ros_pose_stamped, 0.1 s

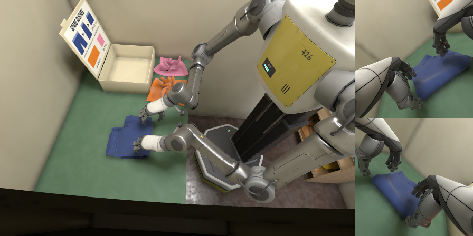R 581 -140 864, 22 -2 -97, 97 -5 22, 62, tips 12 12 134, 25 89 135, 6 90 135, -11 91 131. L 632 -3 865, 21 -9 -97, -89 40 -23, 61, tips 12 -12 134, 25 -89 135, 6 -90 135, -11 -91 131. Base. Camera 609 308 1654, -17 -47 -87, -96 29 3
right_pose: {position: {x: 0.5806, y: -0.1401, z: 0.8640}, orientation: {x: 0.722, y: 0.683, z: 0.076, w: 0.083}}
right_gripper: {position: 0.0619}
right_thumb: {thumb_x: 0.0122, thumb_y: 0.0116, thumb_z: 0.1338}
right_index: {index_x: 0.0247, index_y: 0.0892, index_z: 0.1352}
right_middle: {middle_x: 0.0064, middle_y: 0.0902, middle_z: 0.1351}
right_ring: {ring_x: -0.0114, ring_y: 0.0911, ring_z: 0.1312}
left_pose: {position: {x: 0.6321, y: -0.0029, z: 0.8651}, orientation: {x: -0.538, y: 0.835, z: -0.095, w: 0.065}}
left_gripper: {position: 0.0613}
left_thumb: {thumb_x: 0.0123, thumb_y: -0.0120, thumb_z: 0.1337}
left_index: {index_x: 0.0247, index_y: -0.0889, index_z: 0.1350}
left_middle: {middle_x: 0.0064, middle_y: -0.0901, middle_z: 0.1352}
left_ring: {ring_x: -0.0112, ring_y: -0.0910, ring_z: 0.1314}
base: {forward: 0.0000, left: 0.0000, turn_left: 0.000}

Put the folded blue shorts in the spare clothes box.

right_pose: {position: {x: 0.5889, y: -0.1378, z: 0.8520}, orientation: {x: 0.731, y: 0.675, z: 0.068, w: 0.071}}
right_gripper: {position: 0.0620}
right_thumb: {thumb_x: 0.0123, thumb_y: 0.0122, thumb_z: 0.1341}
right_index: {index_x: 0.0245, index_y: 0.0905, index_z: 0.1352}
right_middle: {middle_x: 0.0064, middle_y: 0.0906, middle_z: 0.1350}
left_pose: {position: {x: 0.6373, y: -0.0078, z: 0.8528}, orientation: {x: -0.527, y: 0.845, z: -0.082, w: 0.052}}
left_gripper: {position: 0.0617}
left_thumb: {thumb_x: 0.0118, thumb_y: -0.0124, thumb_z: 0.1335}
left_index: {index_x: 0.0247, index_y: -0.0894, index_z: 0.1350}
left_middle: {middle_x: 0.0064, middle_y: -0.0898, middle_z: 0.1352}
left_ring: {ring_x: -0.0112, ring_y: -0.0906, ring_z: 0.1314}
base: {forward: 0.0002, left: 0.0000, turn_left: 0.000}
